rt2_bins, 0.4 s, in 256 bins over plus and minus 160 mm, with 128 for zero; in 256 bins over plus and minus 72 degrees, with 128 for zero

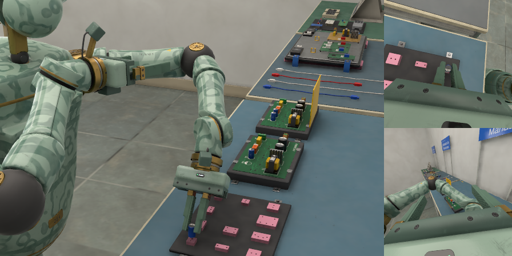R 373 60 1218, 41 91 -6, 91 -40 10, 110. L 509 -16 899, 0 -62 -78, -100 0 0, 14. Base. Camera 827 -923 1541, -31 87 -40, 94 34 1

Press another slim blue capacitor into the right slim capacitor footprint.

0 128 128 128 128 128 128 0 133 178 153 128 127 155 254 128 128 128
